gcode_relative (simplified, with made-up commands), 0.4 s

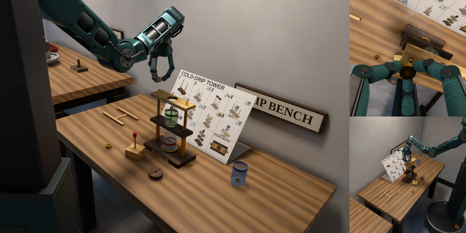R 516 -278 312, 0 0 -100, -79 -61 0, 22, tips 0 -19 151, 16 10 152, -16 10 151. Base. Camera -550 -304 687, 89 -4 -45, -1 -100 6

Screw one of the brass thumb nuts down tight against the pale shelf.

G91 G1 X0.6 Y0.5 Z0.2 A0.0 B0.0 C0.0 S6.8
M100 (index) 0.9 0.0 0.3
M100 (base) -5.7 0.0 -0.2
